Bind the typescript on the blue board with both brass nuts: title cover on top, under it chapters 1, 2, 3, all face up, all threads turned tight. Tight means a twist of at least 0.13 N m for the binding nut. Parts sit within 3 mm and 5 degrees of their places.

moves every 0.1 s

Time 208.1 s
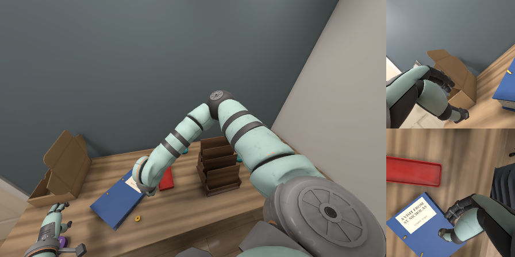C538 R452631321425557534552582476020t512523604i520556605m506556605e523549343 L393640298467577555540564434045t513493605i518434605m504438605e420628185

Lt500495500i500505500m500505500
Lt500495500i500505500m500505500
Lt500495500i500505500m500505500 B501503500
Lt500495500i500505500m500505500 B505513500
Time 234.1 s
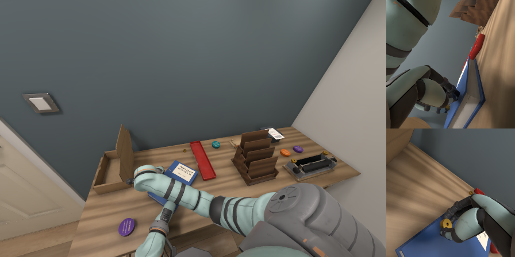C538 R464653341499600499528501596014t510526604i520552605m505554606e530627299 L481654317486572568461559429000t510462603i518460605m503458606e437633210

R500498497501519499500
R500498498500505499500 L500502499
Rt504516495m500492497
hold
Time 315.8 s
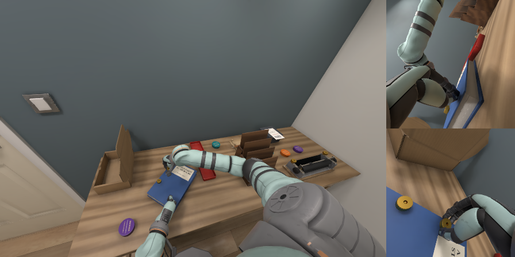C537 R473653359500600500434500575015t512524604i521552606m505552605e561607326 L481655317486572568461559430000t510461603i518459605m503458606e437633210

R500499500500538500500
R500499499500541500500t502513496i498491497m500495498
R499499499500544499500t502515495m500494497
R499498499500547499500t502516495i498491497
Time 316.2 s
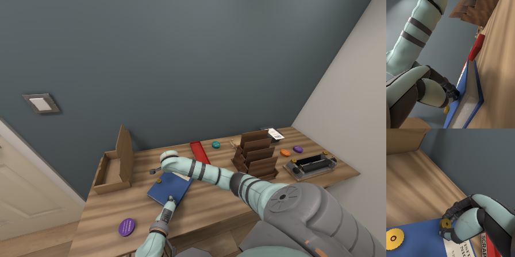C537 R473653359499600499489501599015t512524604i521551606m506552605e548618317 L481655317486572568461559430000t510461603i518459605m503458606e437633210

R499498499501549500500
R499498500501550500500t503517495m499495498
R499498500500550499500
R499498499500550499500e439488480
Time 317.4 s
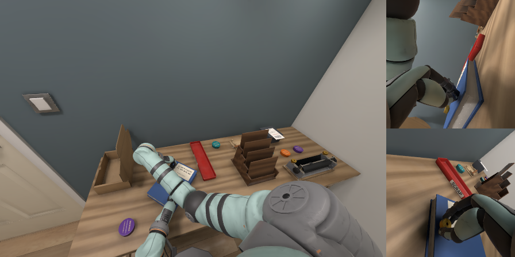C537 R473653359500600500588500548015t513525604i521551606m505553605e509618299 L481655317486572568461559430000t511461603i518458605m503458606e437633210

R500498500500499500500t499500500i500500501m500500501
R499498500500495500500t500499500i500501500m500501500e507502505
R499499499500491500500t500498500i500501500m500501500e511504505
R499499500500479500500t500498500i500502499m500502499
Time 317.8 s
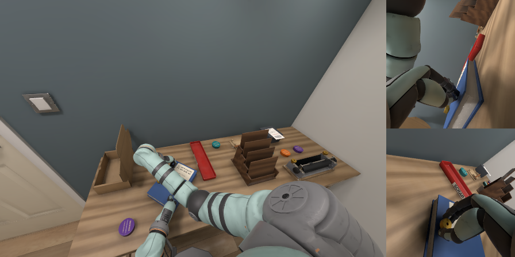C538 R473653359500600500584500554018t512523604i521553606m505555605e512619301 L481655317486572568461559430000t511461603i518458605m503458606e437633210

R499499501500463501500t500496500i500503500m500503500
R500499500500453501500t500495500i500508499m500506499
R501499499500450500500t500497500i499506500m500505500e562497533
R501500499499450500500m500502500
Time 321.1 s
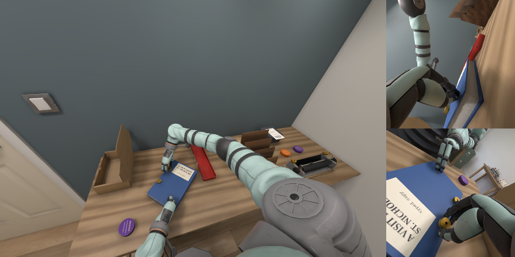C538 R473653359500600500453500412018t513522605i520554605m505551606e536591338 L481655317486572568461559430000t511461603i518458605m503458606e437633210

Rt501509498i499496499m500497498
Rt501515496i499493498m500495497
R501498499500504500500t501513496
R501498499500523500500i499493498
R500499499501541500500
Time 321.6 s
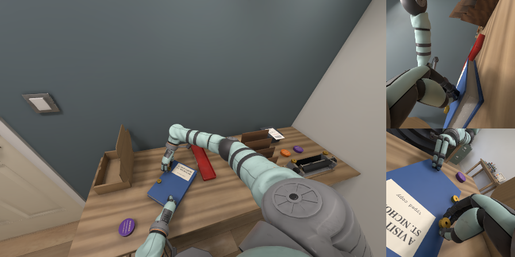C538 R473653359500600500441500419014t512525604i520553605m505550605e541591338 L481655317486572568461559430000t511461603i518458605m503458606e437633209

R501499499501548500500t503513496i499493498m500495498
R501498499500547500500t504514496i498492498m500494498
R500498499500542501500t505516495
R500499498500536501500i498491497m499493497
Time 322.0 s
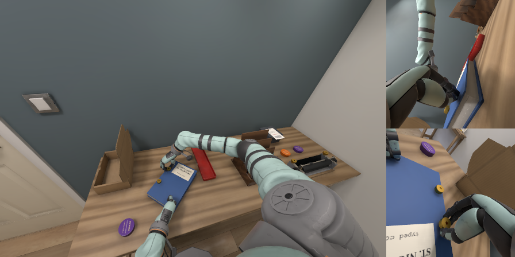C538 R473653359501600501403501475014t511525604i520553605m506550605e558591337 L481655317486572568461559430000t510461603i518458605m503458606e437633209

R500498498500531501500m499494497
R499498498500527501500
R499498498500524501500
R499498498500523501500
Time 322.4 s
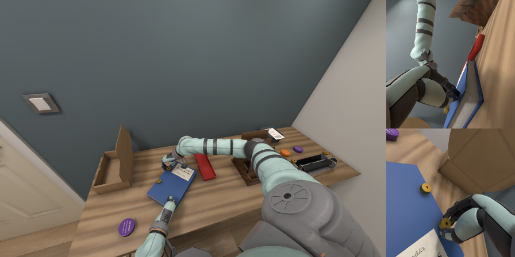C538 R473653359500600500401500516013t511525604i520552605m505549604e563590336 L481655317486572568461559430000t510461603i518459605m503458606e437633209

R499498498500524500500
R499498498500525500500
R499498498500526500500
R498498498501529500500t506517495m500495498
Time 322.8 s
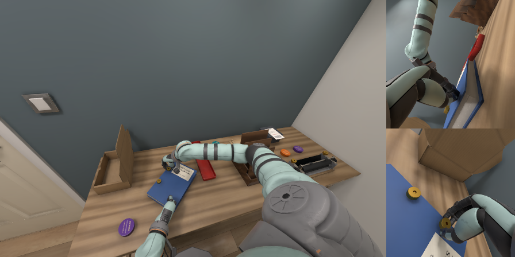C538 R473653359500600499414501551013t510525604i520552605m505550604e564595334 L481655317486572568461559430000t510461603i518459605m503458606e437633209

R498498498501532500500
R498498498501534501500
R498498498501536500500
R498498498500538500500
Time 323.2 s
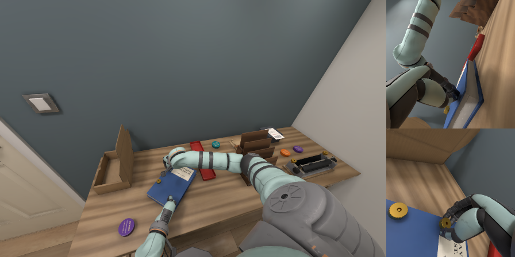C538 R473653359500600500449500586013t511525604i520552605m505550605e559604329 L481655317486572568461559430000t510461603i518459605m503458606e437633209

R498498499500541500500
R498498499501543500500
R498497499501545500500t507517494
R498497500501547500500
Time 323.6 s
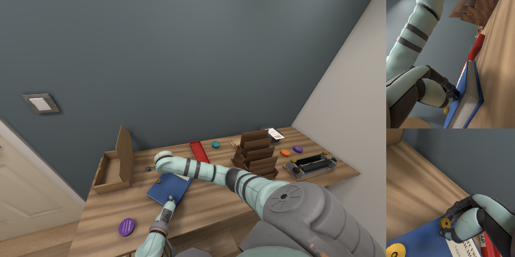C537 R473653359499600499510501599013t511525604i520552605m505550605e544616320 L481655317486572568461559430000t510461603i518459605m503458606e437633210

R498497501501549499500e442517467
R498497501501550499500
R498497501501550499500
R500497499501544499500
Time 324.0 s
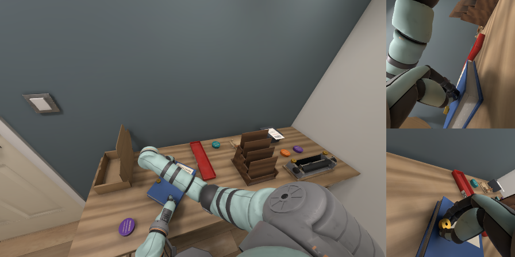C537 R473653359499600499568502573014t511524604i520551605m505549604e519620305 L481655318486572568461559430000t511461602i518458605m503458606e437633210

R500498498501526499500
R500498499501509499500
hold
hold
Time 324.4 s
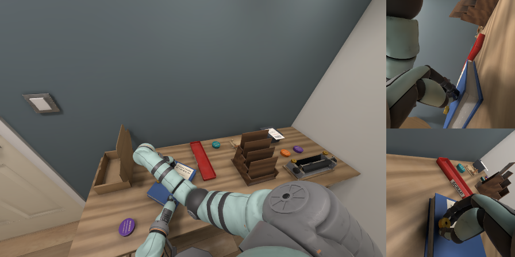C537 R473653359500600500588500548013t512525604i520552605m505549604e511618301 L481655317486572568461559430000t511461602i518458605m503458606e437633210

R500497500500499500500t504512497i499494498m500497499
R500497501500498500500t501504500i500498500m500499500
R499498501500494500500t500499500i500501500m500501500
R497498501500487500500t500499500i500501500m500501500e508503502
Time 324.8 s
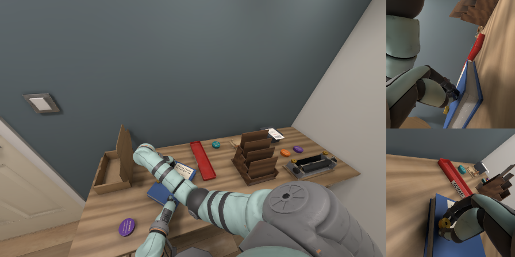C537 R473653359500600500586500552016t512524605i520554606m505550605e512619302 L481655318486572568461559430000t511461602i518458605m503458606e437633210

R497498502501472500500t500498499i500502499m500502499e525510505
R498498502501456500500t500498499i500502499m500502499
R500499500500448500500t501495500i500505500m500506499
R501499499499447500500m500507500 L500503499
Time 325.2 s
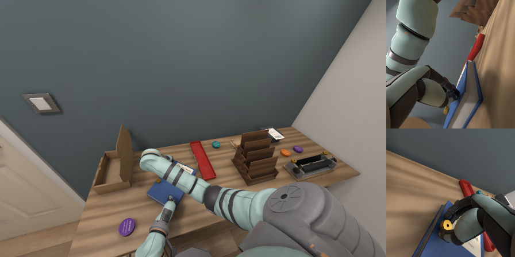C538 R472653360500600501544499590022t512521604i520556605m505554605e529622308 L481655317486572568461559430000t511461602i518458605m503458606e437633210

R501500498499447500500e562481539
R501500498499447500500t500499500m501503500
R501499499498448500500t500501500m501500500
R501498499498449500500t500501500
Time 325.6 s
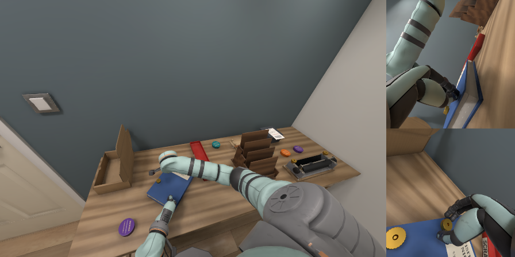C538 R472653359501600501467500595029t513518604i520559605m505560605e553612323 L481655317486572568461559430000t511461602i518458605m503458606e437633210

R501498499499451501500
R500498500499455501500
R500498500499459501500
R500498500499463501500
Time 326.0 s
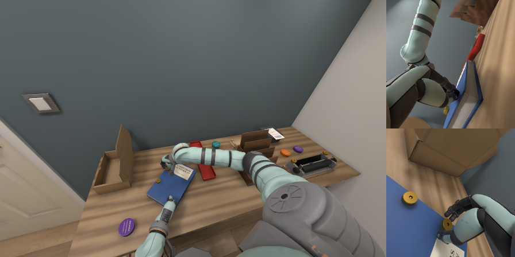C538 R472653359501600500419501559028t513519604i520559605m506560605e563600331 L481655317486572568461559430000t511461602i518458605m503458606e437633210

R500497501499467501500
R500497501500469501500
R500498500500470501500
R500498500499470500500
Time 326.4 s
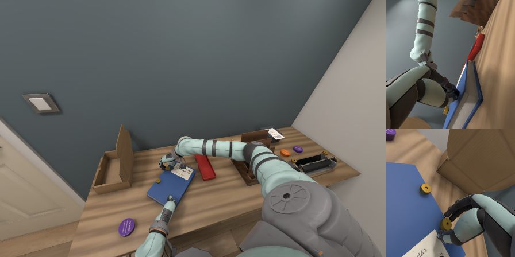C538 R472653359500600500400500508028t513519604i520559605m506560605e562592336 L481655317486572568461559430000t511461602i518458605m503458606e437633209

R500498500500465500500
R500498499500459500500
R500498499500453500500
R500498499500449500500
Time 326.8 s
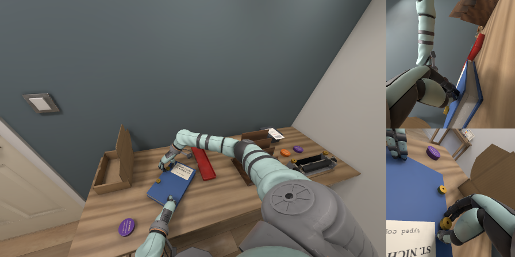C538 R472653359500600500409500458028t513519604i520559605m506560605e551593337 L481655317486572568461559430000t511461602i518458605m503458606e437633209

R499498499500448500500
R499498499500451500500
R500498498500470499500
R500498498500489499500
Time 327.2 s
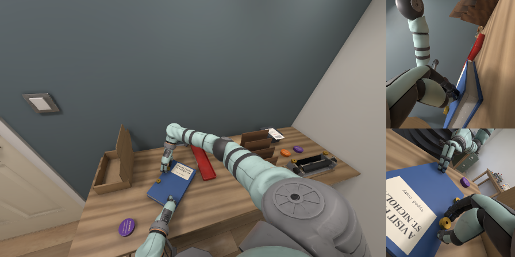C538 R472653359499600500462499408028t513519604i520559605m506560605e532591337 L481655317486572568461559430000t511461602i518458605m503458606e438633209

R501498499
hold
Rt500502500i500498500m500498500
Rt500505500i500496500m500496500
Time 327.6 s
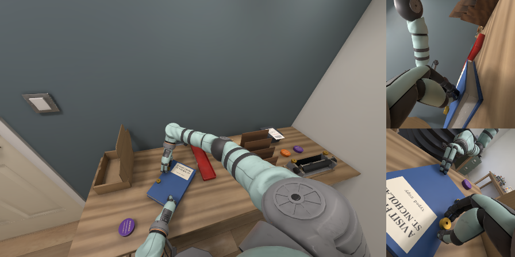C538 R472653359500600500463499407026t513520604i520558605m506559605e531590337 L481655317486572568461559430000t511461602i518458605m503458606e437633209

Ri500496500m500496500
Rt500504500i500496500m500496500
Rt500504500i500496500m500496500
Rt500501500i500495500m500496500
Rt500499500i499500500m500496500
Rt500501500i499499500m499500500
Rt500508498i499496499m499498499
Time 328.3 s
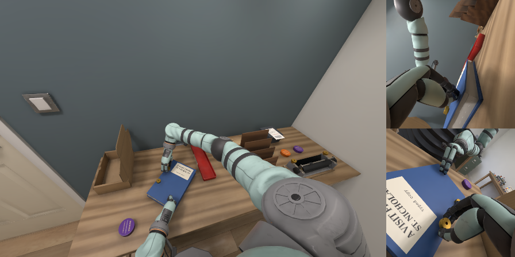C538 R472653359500600500463500407018t513523605i520554606m505553605e531590338 L481655317486572568461559430000t511461602i518458605m503458606e437633209

Rt501515496i499493498m499496498
R500499499500504500500t501512497
R500499499501523500500t501512497i499493498m500495498
R501499499501543500500
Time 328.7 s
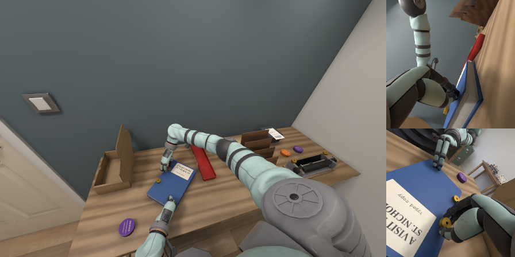C538 R472653359500600500450500414015t513525604i520553605m505552605e536591338 L481655317486572568461559430000t511461602i518458605m503458606e437633209

R501499499500551500500t501513496i499493498
R501499499500551500500t502514495i499492497m500495498
R500499499500547501500t502516495i499491497m500494498
R500499499500541501500
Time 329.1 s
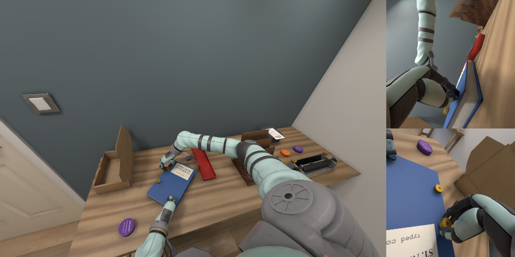C538 R472653359501600500403501478014t512526604i521552605m505552605e556593337 L481655317486572568461559430000t510461602i518458605m503458606e437633209

R500499499500534501500t503516495
R499499499500529501500
R499499499500527501500
R500499499500526500500
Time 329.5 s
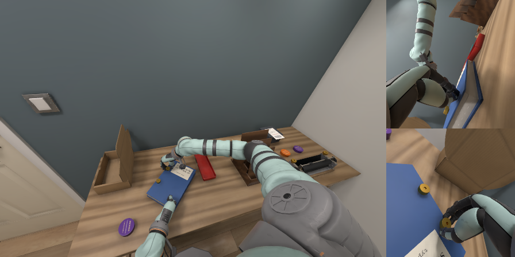C538 R472653359500600500402500522014t511525604i521552605m505552605e563592336 L481655317486572568461559430000t510461602i518458605m503458606e437633210

R499499499500526500500
R499499499500526500500
R499498499500529500500
R499499499501532500500
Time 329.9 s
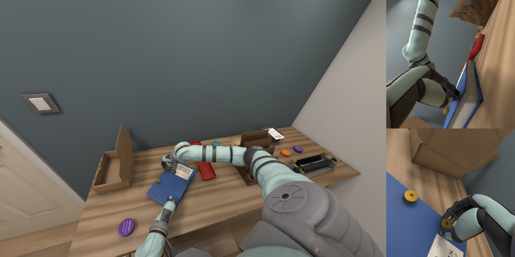C538 R472653359500600499420500559014t511525604i521552605m505552605e563597333 L481655317486572568461559430000t510461602i518458605m503458606e437633209

R499499499501535499500
R499498500500538499500t505516495i498493498
R499498500500540500500
R499499499501543500500
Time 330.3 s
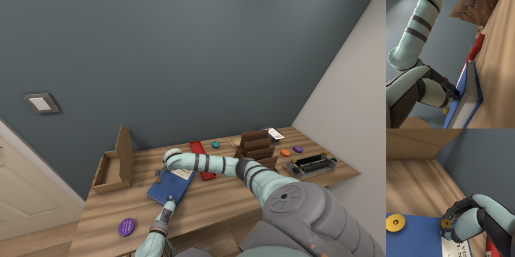C538 R472653359499600499465500594014t512525604i520552605m505551605e556607327 L481655317486572568461559430000t510461602i518458605m503458606e437633210

R499499499501546499500e460526479
R499498500500548499500
R499498500500551499500
R499498500500553499500
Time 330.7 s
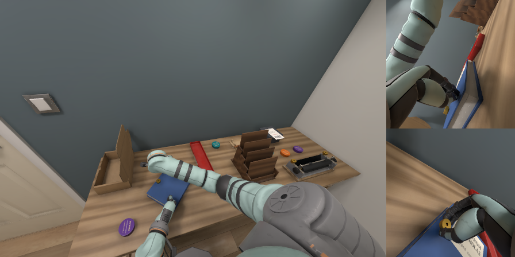C537 R472653360498600499538501592014t511524605i520551605m505551605e537619316 L481655318486572568461559430000t510461602i518458605m503458606e437633210

R499497500501553499500t505518494
R499498500500550498500
R499499498500531498500
R499499498500510498500
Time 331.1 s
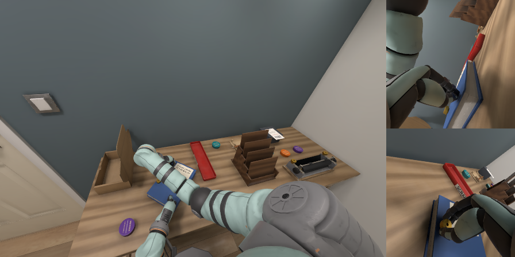C537 R472653360499600501582500557014t512525604i520551605m505553605e514619303 L481655318486572568461559430000t511460602i518457606m503458606e438633210

R500499499
Rm500492497
R500499499t504513496i499495498m500494497
R500499499499497500500t501504499i500498499m500498499
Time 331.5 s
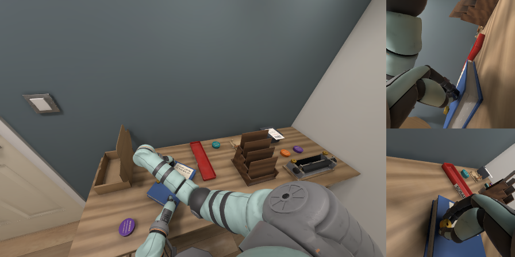C537 R472653360500600501582500557014t513525604i520551605m505553605e513619303 L481655318486572568461559430000t511460602i518457606m503458606e437633210

R500499499499492500500t500499500i500501500m500501500e504504498
R500499500499476500500i500501500m500501500
R500499500499458500500t500498500i500502500m500502500
R500500499499449499500t500498500i500502500m500502500
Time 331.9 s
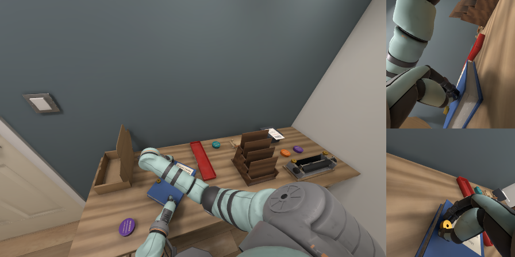C537 R472653360499600501550500586019t513522605i520553605m505555605e524622306 L481655317486572568461559430000t511460602i518457606m503458606e437633210

R501501498499447499500t500495500i500506500m500505500e563490537
R502500498499447499500t500495500i500506500
R502500498498447500500t500497500
R501500499498447500500
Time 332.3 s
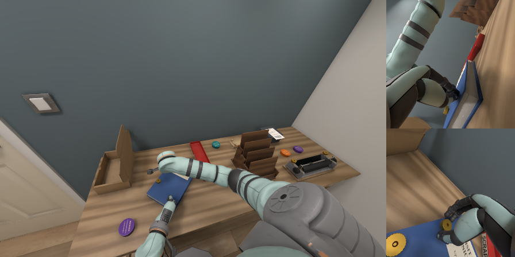C538 R471653359500600500474500596028t513518605i520559605m505559605e549615321 L481655317486572568461559430000t511461602i518457606m503458606e437633210

R501499499499449500500t500501500
R501498500499452500500e530466523
R501499500499456500500
R501499500499460500500
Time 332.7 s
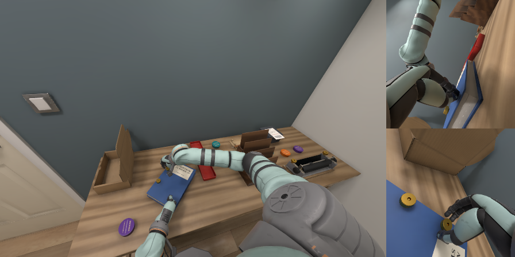C538 R472653359501600501418500557028t513519605i520559605m505559605e562601330 L481655317486572568461559430000t511461602i518457606m503458606e437633209

R501498500499463500500
R500497501499467501500
R500498501499470501500
R500498500499470500500
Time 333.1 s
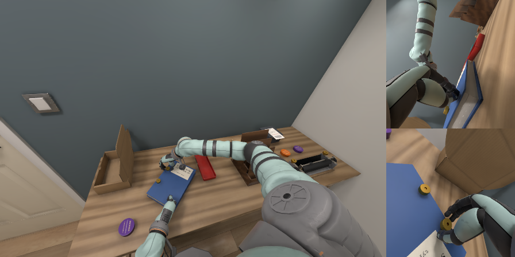C538 R472653359500600501401500517028t513519605i520559605m505559605e563592336 L481655317486572568461559430000t511461602i518457606m503458606e437633209

R500498500499468500500
R500498500500463500500
R500498500500458500500
R500498499499453500500
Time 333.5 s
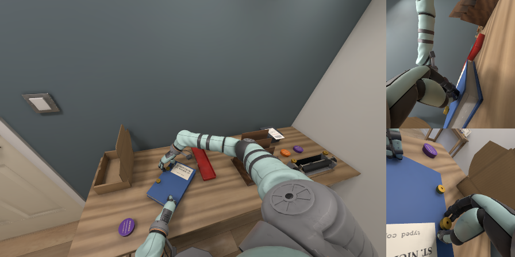C538 R472653359500600500407500463028t513519605i520559605m505559605e555592338 L481655317486572568461559430000t511461602i518458606m503458606e437633209

R499498499500449500500
R499498499500448500500
R500498499500452500500
R500497499500469499500
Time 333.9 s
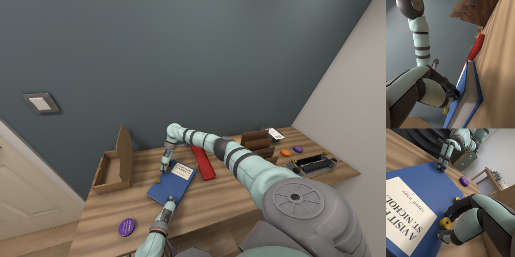C538 R472653359499600499462499407028t513519605i520560605m505559605e534590338 L481655317486572568461559430000t511461602i518457606m503458606e437633209

hold
hold
R501499499501500500500
R500499499
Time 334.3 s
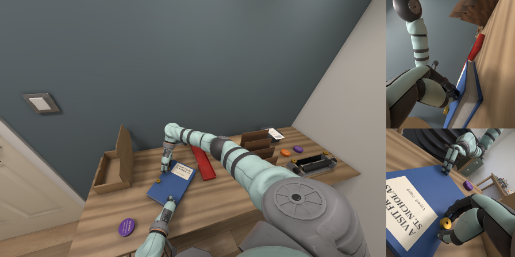C538 R472653359500600500467500406028t513519605i520560605m505559605e530590338 L481655317486572568461559430000t511461602i518458605m503458606e437633209

hold
Rt500503500i500498500m500497500
Rt500505500i500496500m500495500
Rt500505500m500495500
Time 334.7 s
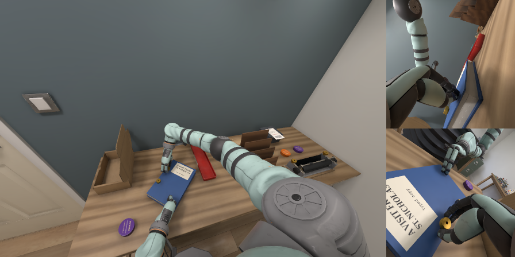C538 R472653359500600500467500406022t513522605i520557605m505556605e530590338 L481655317486572568461559430000t511461602i518458606m503458606e437633209

Rt500505500i500496500m500495500
Rt500504500i500496500m500495500
Rt500504500i500496500m500495500
Rt500503499i499499500m500498499
Rt501509497i499497499m500496498
Rt501515495i498494498m500494496
Rt501516495i499493498m500493497
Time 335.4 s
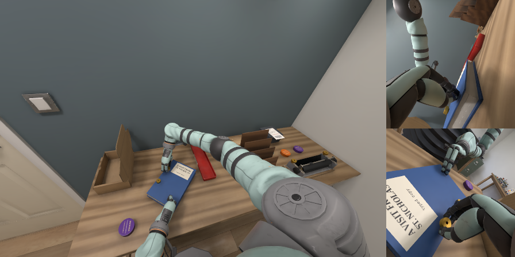C538 R472653359500600500466500406015t513526604i520554605m505552605e530590338 L481655317486572568461559430000t511461602i518458606m503458606e437633209

R500499499500504500500t501516495i499492498m500492497
R500499499500521500500
R501499499500540500500
R501499499500548500500
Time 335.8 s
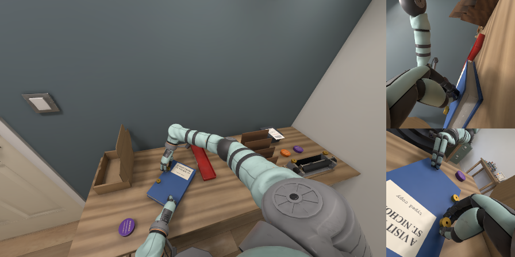C538 R472653359500600500447500415014t513526604i520554605m505552605e540592338 L481655317486572568461559430000t511461602i518457606m503458606e437633209

R501499499500549500500
R500499499500546501500
R500499499500541501500
R500499499500535500500
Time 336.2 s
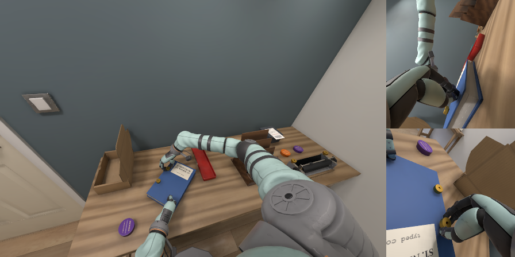C538 R472653359501600500403501477014t512526604i520553605m505552605e557592337 L481655317486572568461559430000t511461602i518458605m503458606e437633209

R500499499500530500500
R499499499500526501500
R499499499500524501500
R499499499500523500500
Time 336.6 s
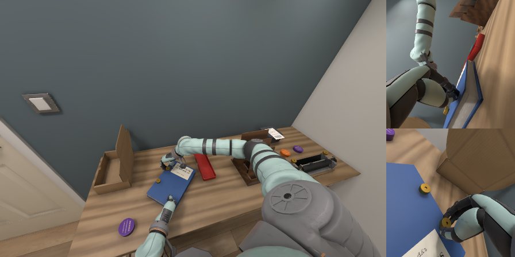C538 R472653359500600500402500518014t512526604i520553605m505552605e562591336 L481655317486572568461559430000t511461602i518458605m503458606e437633210

R499499499500523500500
R499499499501525500500t504517495i499494498
R499499499501527499500
R499499499500529499500
